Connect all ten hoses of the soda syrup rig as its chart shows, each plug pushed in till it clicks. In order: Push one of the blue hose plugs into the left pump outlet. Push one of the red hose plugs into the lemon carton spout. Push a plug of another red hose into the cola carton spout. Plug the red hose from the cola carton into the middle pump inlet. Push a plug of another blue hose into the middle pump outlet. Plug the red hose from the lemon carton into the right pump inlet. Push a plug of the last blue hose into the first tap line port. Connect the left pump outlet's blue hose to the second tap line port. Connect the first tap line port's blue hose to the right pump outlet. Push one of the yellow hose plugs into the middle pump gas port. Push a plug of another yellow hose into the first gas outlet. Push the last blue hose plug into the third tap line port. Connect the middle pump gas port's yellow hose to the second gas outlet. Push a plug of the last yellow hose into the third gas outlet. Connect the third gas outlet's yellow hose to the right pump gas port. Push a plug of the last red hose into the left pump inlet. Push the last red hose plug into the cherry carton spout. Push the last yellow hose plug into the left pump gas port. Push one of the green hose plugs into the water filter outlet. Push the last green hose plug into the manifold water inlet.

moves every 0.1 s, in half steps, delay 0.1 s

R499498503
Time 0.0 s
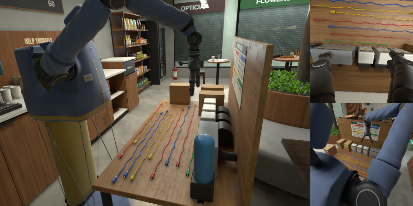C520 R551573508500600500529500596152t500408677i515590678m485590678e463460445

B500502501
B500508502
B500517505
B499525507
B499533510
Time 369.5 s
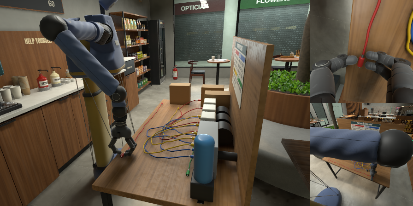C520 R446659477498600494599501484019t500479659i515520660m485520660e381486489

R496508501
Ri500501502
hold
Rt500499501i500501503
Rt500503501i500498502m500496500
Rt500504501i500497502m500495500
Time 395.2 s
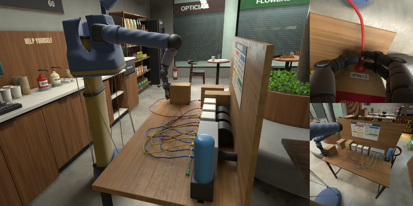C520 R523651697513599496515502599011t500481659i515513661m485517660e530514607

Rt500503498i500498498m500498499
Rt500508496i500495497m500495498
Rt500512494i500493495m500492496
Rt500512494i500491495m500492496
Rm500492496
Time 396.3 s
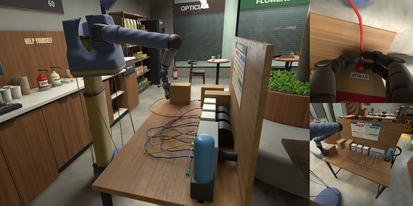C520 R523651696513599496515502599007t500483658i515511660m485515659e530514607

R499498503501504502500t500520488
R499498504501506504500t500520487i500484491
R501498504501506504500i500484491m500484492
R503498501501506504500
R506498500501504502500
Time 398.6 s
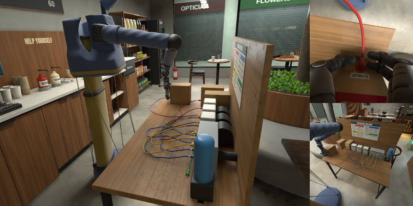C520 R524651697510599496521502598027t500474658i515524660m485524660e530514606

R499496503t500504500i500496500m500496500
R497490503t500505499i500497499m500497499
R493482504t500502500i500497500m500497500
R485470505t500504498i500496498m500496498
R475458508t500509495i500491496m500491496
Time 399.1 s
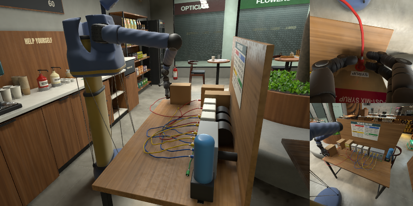C520 R523648697510599496521501598020t500479658i515521660m485520660e530513606

R462454512t500501500i500499500m500499500
R452456515498498501500t500497503i500502502m500503502
R455462510498494501500t500494504
R463468503498490501500
R474480491500482500500
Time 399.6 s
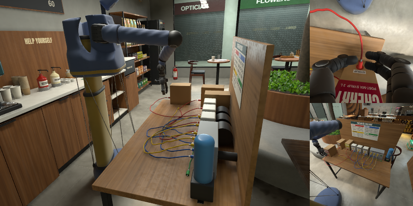C520 R514638699510599497518502598018t500479659i515519660m485520660e531508608

R485488479501474502500i500501500e496480474
R494494466499468503500e495482456
R500494460499460503500e491484444
R502498451501454502500e484488429
R506498446500448500500e483482424
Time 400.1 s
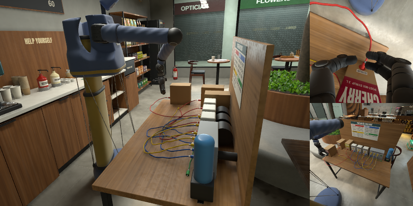C520 R512636691510600499490502599020t500478659i515520660m485520660e530504601

R509500443500446500500e478486421
R511500442499446503500e476484424
R517500440499446503500e475478420
R521500439501444502500
R528500435501444502500
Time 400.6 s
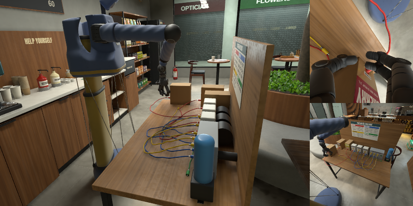C520 R516636676508600503444502583020t500478659i515520660m485520660e525498582

R534500433498444501500
R540502433498444501500
R542504433498446501500e470478436
R541502437500450500500e472474444
R539500444500454500500e474482451
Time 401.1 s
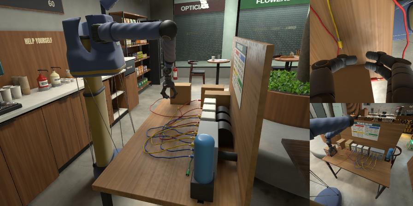C520 R526637658505600506411502546020t500478659i515520660m485520660e518493564

R533504450498460501500e473506454
R532508456498466501500
R534522466500476500500e480530469
R538536474500484500500
R536542480499492498500
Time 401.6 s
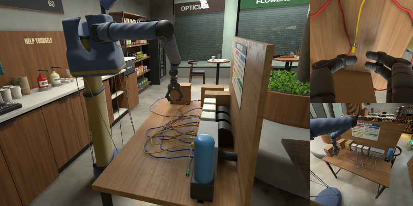C520 R535641646502600507402501518020t500478659i515520660m485520660e512493554

R532536490
R520528496
R512516498
hold
R498500501500500500500
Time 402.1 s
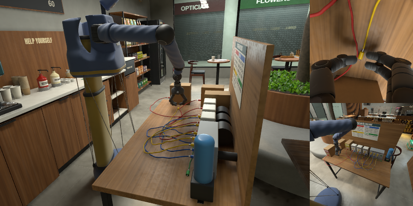C520 R542649643503600506401502515020t500478659i515520660m485520660e512499555

hold
R499498503
hold
hold
hold
R499496503
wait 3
R499506504500502500500
R500514508500504500500
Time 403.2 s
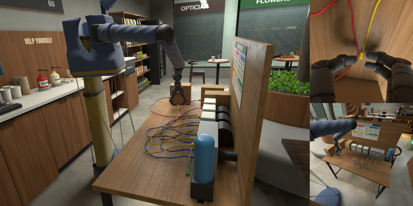C520 R542649643502600507401501515020t500478659i515520660m485520660e512500555

R502528512500506500500
R502534512500506500500e507528517
R497530509500502500500e507520515
R490520507499496498500
R484508509499492498500
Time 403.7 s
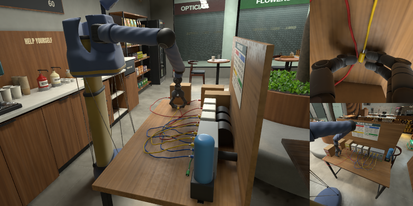C520 R542657646502600506402501518020t500478659i515520660m485520660e514504558

R478500511500490500500
R478496511500490500500
R482498510500492500500
R489498505
R495498504500498500500
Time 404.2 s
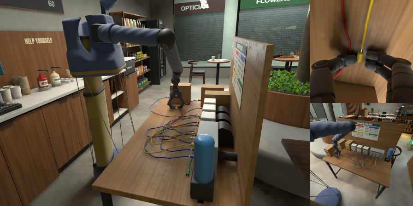C520 R538658648502600507401501511020t500478659i515520660m485520660e514505559

hold
hold
R500498494500498500500
R501500489500496500500
R502502485500494500500e492506488
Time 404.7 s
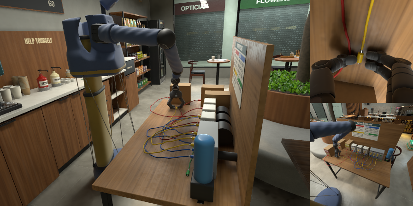C520 R538658647502600507400501509020t500478659i515520660m485520660e514505559

R502504487500494500500e486520481
R501508491e487526485
R499510498e488528489
Re492524494
hold
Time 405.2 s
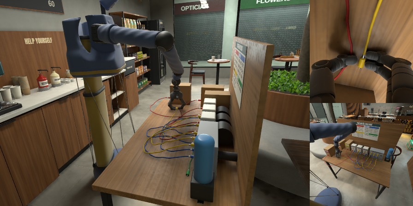C520 R539660644502600507400501506019t500479658i515520660m485520660e512509556

R496506501
hold
Rt500503501i500496500m500496500
Rt500504501m500495500
Rt500499501i500496500m500495500
Ri500496500m500495500
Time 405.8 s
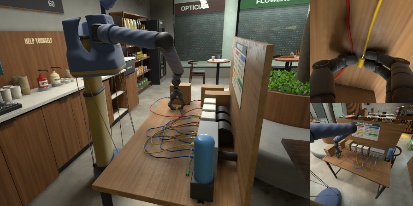C520 R539660644502600507400502506014t500481658i515517660m485517660e511510555

Ri500496500m500495500
Ri500496500m500495500
Ri500496501m500495500
Ri500499501m500495500
Rt500502501i500499500m500499499
